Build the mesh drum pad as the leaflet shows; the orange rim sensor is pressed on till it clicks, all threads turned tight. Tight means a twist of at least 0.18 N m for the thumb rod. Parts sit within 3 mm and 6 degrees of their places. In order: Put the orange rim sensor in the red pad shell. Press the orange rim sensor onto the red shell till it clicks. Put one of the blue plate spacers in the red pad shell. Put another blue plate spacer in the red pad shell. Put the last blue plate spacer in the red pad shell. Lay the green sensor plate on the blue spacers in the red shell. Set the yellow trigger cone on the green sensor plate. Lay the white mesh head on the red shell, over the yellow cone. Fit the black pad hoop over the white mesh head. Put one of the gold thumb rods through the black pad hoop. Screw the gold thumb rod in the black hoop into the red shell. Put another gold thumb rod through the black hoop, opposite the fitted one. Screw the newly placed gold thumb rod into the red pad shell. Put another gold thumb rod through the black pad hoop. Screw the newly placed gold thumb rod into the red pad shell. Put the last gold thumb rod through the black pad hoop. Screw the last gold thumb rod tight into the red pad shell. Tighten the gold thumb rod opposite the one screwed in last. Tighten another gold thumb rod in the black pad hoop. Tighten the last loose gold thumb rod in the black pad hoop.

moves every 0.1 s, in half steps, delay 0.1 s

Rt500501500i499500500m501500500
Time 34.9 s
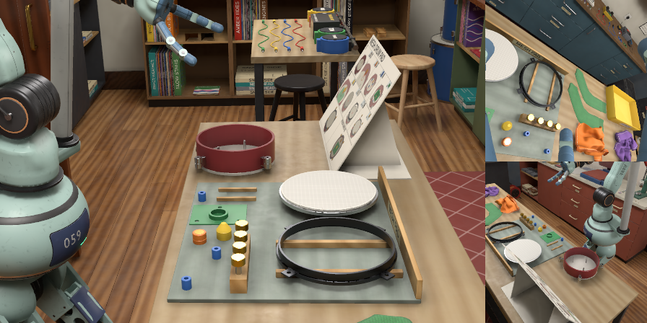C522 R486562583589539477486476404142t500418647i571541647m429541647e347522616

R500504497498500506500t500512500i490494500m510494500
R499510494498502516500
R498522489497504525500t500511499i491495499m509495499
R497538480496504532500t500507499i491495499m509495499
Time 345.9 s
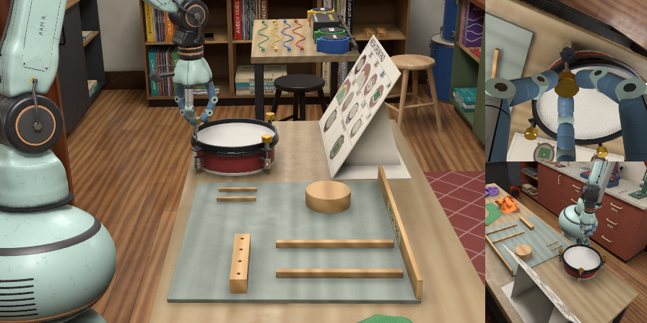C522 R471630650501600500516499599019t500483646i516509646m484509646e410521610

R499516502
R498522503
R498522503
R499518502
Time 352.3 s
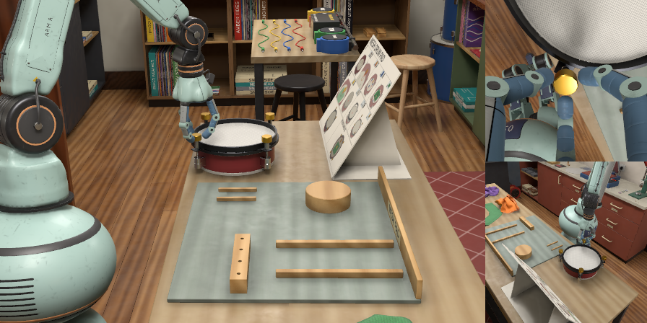C522 R471641650502600500565499424029t500477646i520511646m480511646e414523614

R500500500497388500500i501501500m499501500
R500500500498390499500
R500500500498390499500
R500500500498388499500
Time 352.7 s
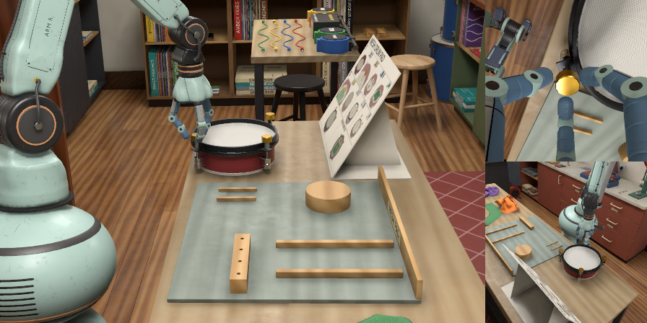C522 R471641650502600500600498497031t500476646i521512646m479511646e414523614

R500500500497390500500
R500500500497390500500
R500500500498390499500
R500500500498390499500
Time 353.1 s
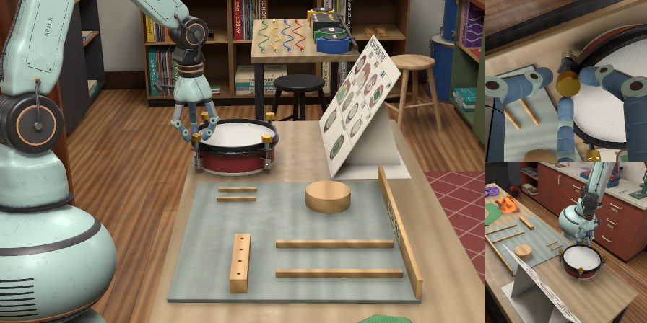C522 R471641650501600500571499571032t500476646i521512646m479512646e414523614

R500500500498388499500
R500500500497388500500
R500500500497390500500
R500500500498392499500
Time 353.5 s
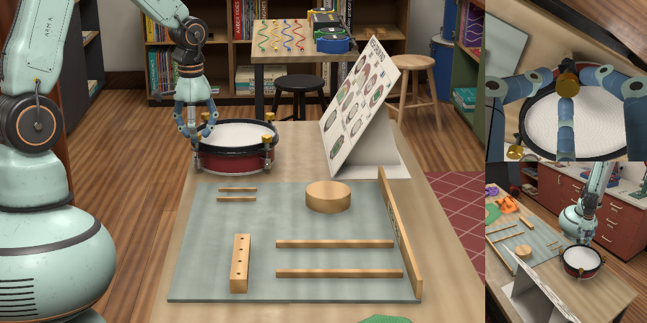C522 R471641650501600500495500600032t500476646i521512646m479512646e414523614

R500500500498390499500
R500500500498390499500
R500500500498388499500
R500500500498390499500
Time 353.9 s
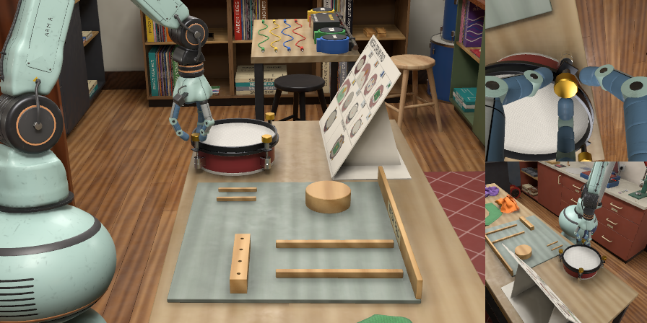C522 R471641650501600501423500564032t500476646i521512646m479512646e414523614

R500500500498392499500
R500500500498388499500
R500500500498398499500
R500500500498436499500
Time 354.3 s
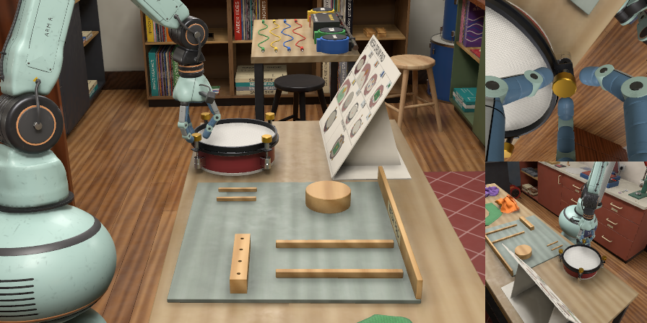C522 R471641650501600501401501488032t500476646i521512646m479512646e414523614

hold
hold
hold
R502502501
R500506503500500503500
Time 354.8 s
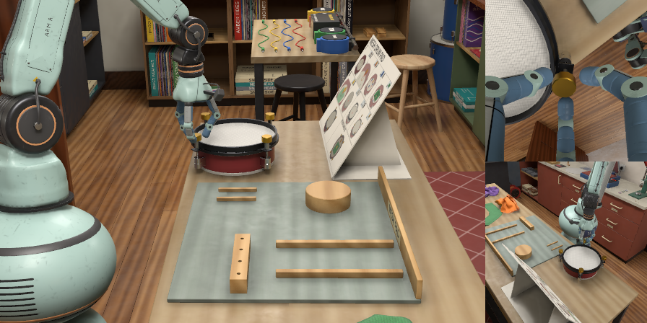C522 R471641650501600500405501470032t500476646i521512646m479512646e414523614

R500506503
hold
hold
hold
R500502500500504500500t500504500i496498500m504498500
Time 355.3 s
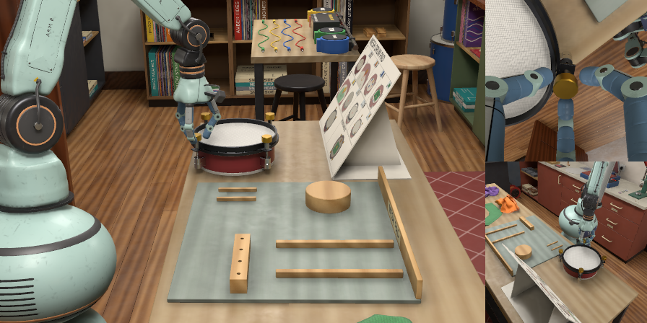C522 R471642651500600501405500470032t500476646i521512646m479512646e415524615

R500504500500512500500
R500502500500550500500
R500500500502588501500t500504500i496498500m504498500
R500500500502606501500t500502499i496498498m504498498
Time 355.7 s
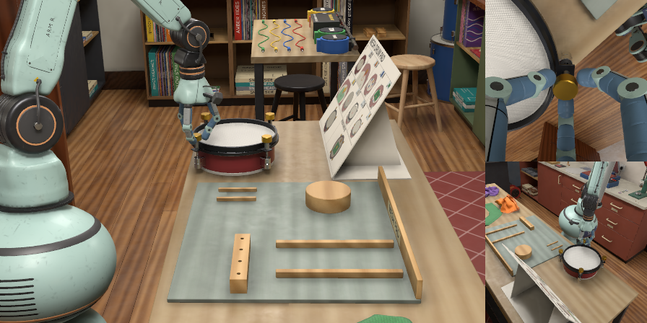C522 R471642651500600500401500486025t500480646i518510646m482510646e415524615

R500500500502610501500t500507497i491495495m509494495
R500500500500610500500t500510495i487492492m514491492
R500500500500612500500i488493494m513491493
R500498500502612501500i488494494
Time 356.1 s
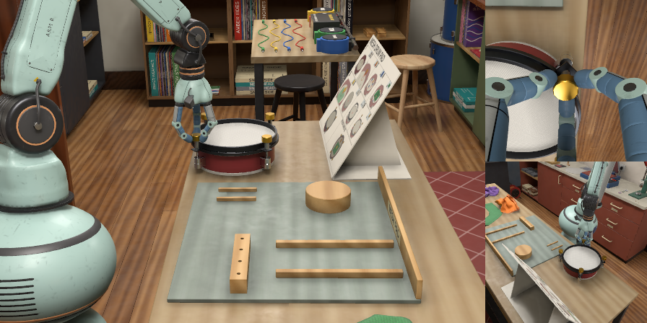C522 R471642651500600501421500561020t500481645i516509645m484510646e415524615

R500498500502610501500m512491493
R500498500502610501500
R500498500502610501500
R501498498502610501500
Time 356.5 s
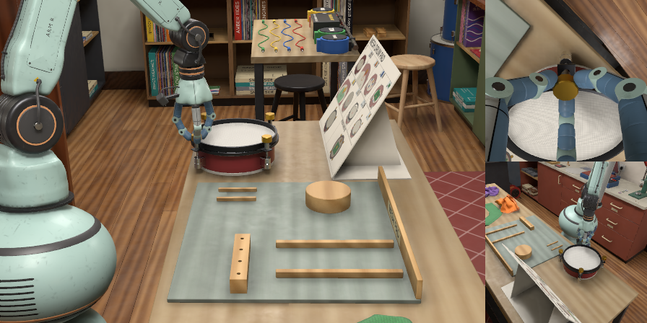C522 R471642651501600501493499600020t500482645i515508645m485510646e415524615

R500498500502612501500
R498498499502612501500
R498498499502610501500
R498498499502608501500
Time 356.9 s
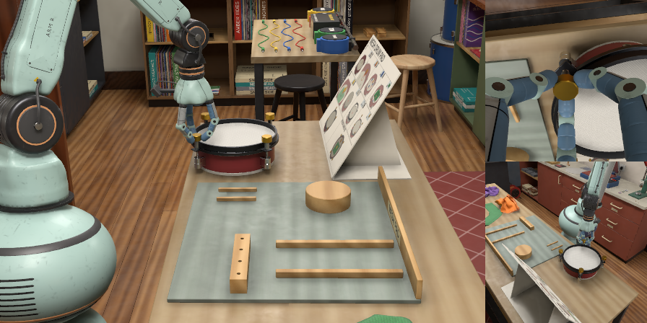C522 R471642651501600501569499572020t500482645i516509645m485510646e415524615

R498498499502612501500
R498498499502610501500
R498498499502610501500i488495494m511490493
R498498499502610501500
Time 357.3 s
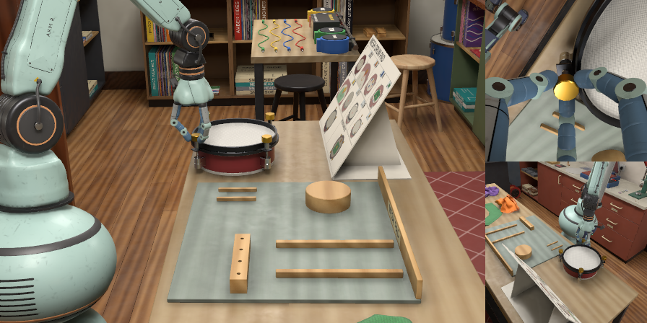C522 R471642651501600500600499499020t500482645i516509645m485510646e415524615

R498498499502610501500
R498498499502610501500
R498498499502610501500
R498498499502612501500
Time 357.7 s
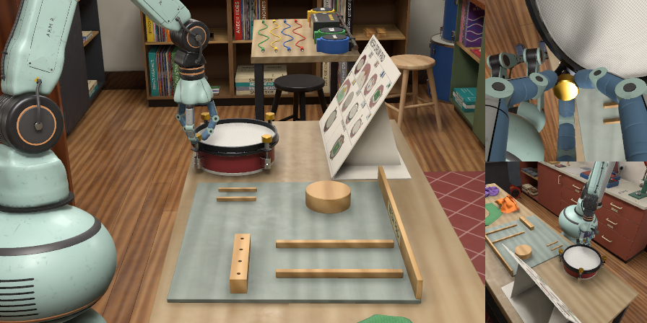C522 R471643651501600501568500427020t500482645i516509645m485509645e415524615

R498498499502610501500
R498498499502610501500
R499498502502610501500
R499498502502612501500
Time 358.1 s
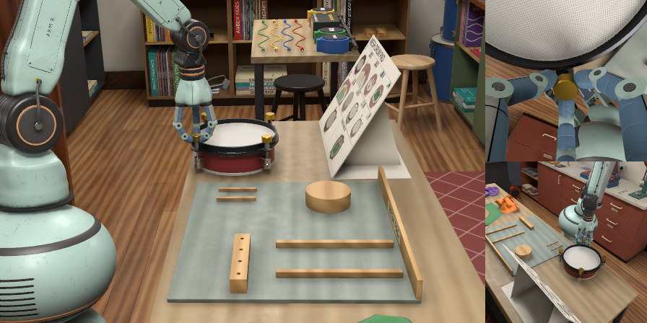C522 R471643651500600501492501400020t500481645i516509645m485509645e415524615

R500498500502602501500
R500498500500566500500
hold
hold
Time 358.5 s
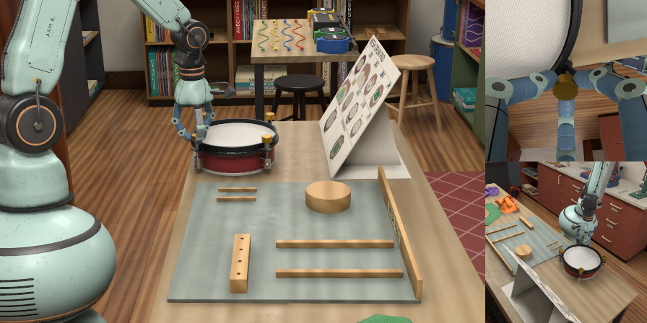C522 R471643651500600501430501429020t500481645i515509645m484509645e415524615

R500498500500500500500
Rt500507497i491496496m508492495
R500498500500498500500t500502499i497499499m503497499
R500498500500486500500t500499500i501501500m499501500
R499498502500450500500t500497500i502501500m498501500
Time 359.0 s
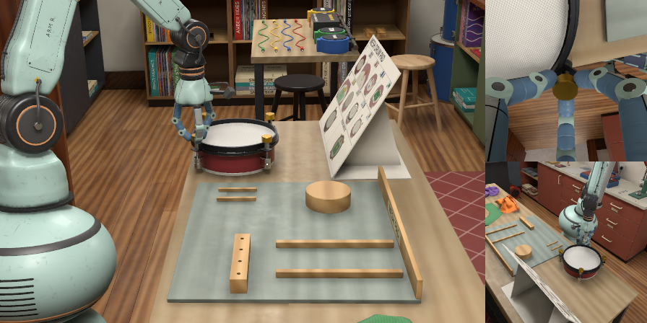C522 R471643650500600501430501428021t500481646i516509646m484509646e415524615

R499498502500412500500
R500500500498394499500
R500500500498390499500t500501500
R500500500498392499500t500501500
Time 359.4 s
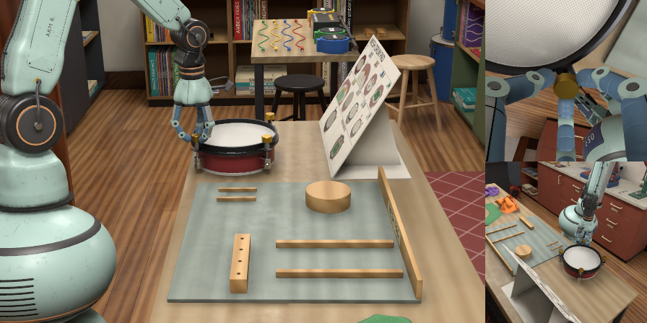C522 R471642651500600500487501401026t500478646i518510646m482510646e415524615

R500500500500390500500
R500500500500390500500
R500500500500390497500
R500500500500388497500
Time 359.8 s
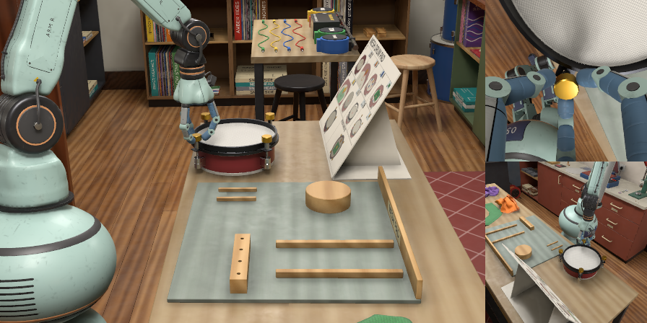C522 R471642651500600501564500424025t500479646i518510646m482510646e415524615

R498500499498390499500t500499500i501501500m499501500
R500500500498390499500
R500500500498388499500
R500500500498390499500
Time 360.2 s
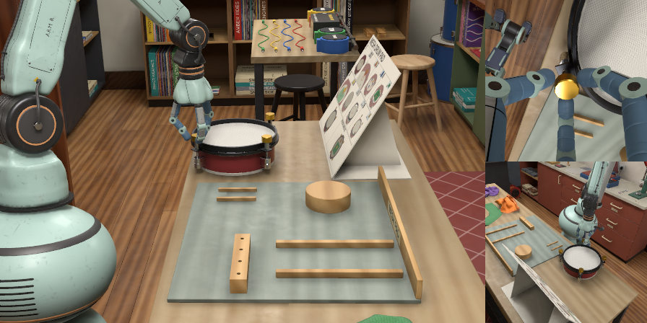C522 R471642651501600501600499495027t500478646i519511646m481511646e415524615

R500500500500390500500t500499501i501501501m499501501
R500500500500390500500t500498501i502501501
R500500500498390499500m498501501
R500500500498390499500
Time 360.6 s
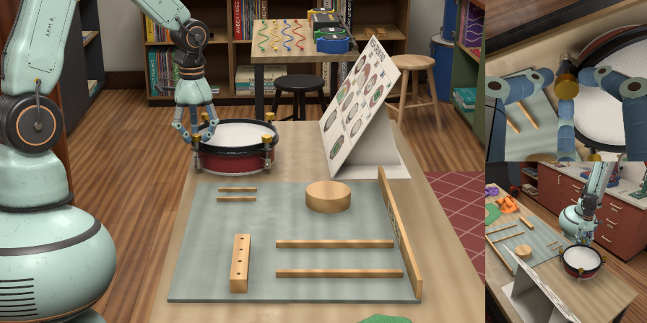C522 R471642651500600501572499570030t500477646i520512646m480512647e415524615

R500500500498388499500
R500500500498390499500
R500500500498390499500
R500500500498388499500
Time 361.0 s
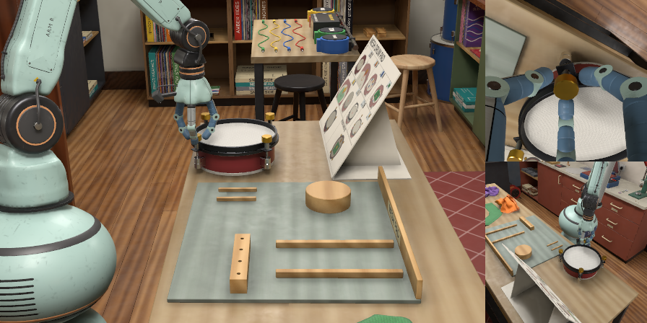C522 R471642651500600501498499600031t500477647i520512646m479512647e415524615

R500500500500390497500
R500500500500390497500
R500500500498390499500
R500500500498390499500
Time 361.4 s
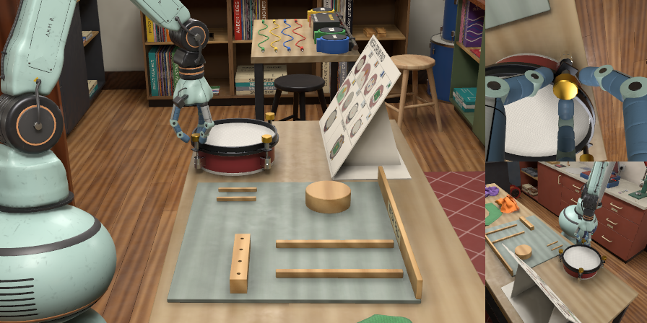C522 R471642651501600501425500566031t500477647i520512647m479512647e415524615

R500500500498390499500
R500500500498388499500
R500500500500396500500
R500500500500436500500
